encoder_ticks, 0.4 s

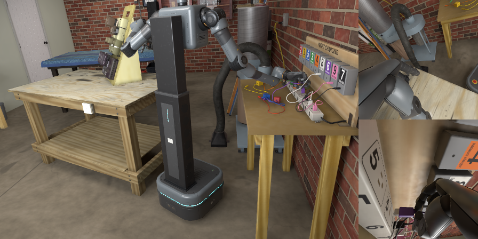R joints 6 24 8 53 -61 -87 62, 344 -667 955, -71 -56 -43, 39 -82 42, 0, tips 17 36 108, 24 51 109, 6 44 70, -13 41 62. L joints -44 31 63 132 87 -101 -34, 182 521 1141, -21 -4 -98, -92 34 18, 71, tips 17 13 122, 29 -104 124, 6 -44 75, -13 -40 67. Torso joints 838. Base. Camera -1244 -1138 1438, 66 64 -39, 67 -74 -8
2120,2319,2134,2646,1359,1061,2752,0,17,36,108,24,51,109,6,44,70,-13,41,62,1551,2401,2768,3550,3038,894,1664,71,17,13,122,29,-104,124,6,-44,75,-13,-40,67,838,0,0,2048

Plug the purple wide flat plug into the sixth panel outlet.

2121,2317,2134,2642,1361,1064,2755,1,18,41,105,24,47,106,6,44,69,-13,41,62,1551,2401,2768,3550,3038,894,1664,71,17,13,122,29,-106,124,6,-43,75,-13,-40,67,838,0,0,2048
